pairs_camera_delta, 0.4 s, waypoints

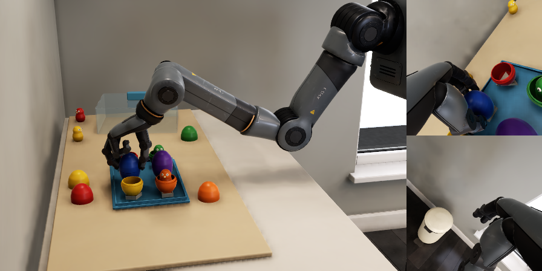R 612 -227 1766, 0 94 34, -36 -32 88, 96, tips 17 -13 122, 29 106 123, 6 107 125, -18 107 121. L -176 64 1267, 0 94 34, 97 8 -22, 42, tips 16 -18 123, 26 -76 125, 6 -75 124, -14 -42 56. Base. Camera 1386, -1 -94 -34

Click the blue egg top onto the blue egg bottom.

R: position x=-2 y=+0 z=+0 rotation rx=+0.0 ry=+0.1 rz=-0.1 thumb thumb_x=+0 thumb_y=+0 thumb_z=+0 index index_x=+0 index_y=+0 index_z=+0 ring ring_x=+0 ring_y=+0 ring_z=+0 | L: position x=+1 y=+19 z=+7 rotation rx=+0.1 ry=+0.5 rz=-0.5 grip=-15 thumb thumb_x=+4 thumb_y=-38 thumb_z=-12 index index_x=-1 index_y=+20 index_z=-5 middle middle_x=+0 middle_y=+19 middle_z=-6 ring ring_x=+0 ring_y=-1 ring_z=+0 | base forward=+0 left=+0 turn_left=+0.0
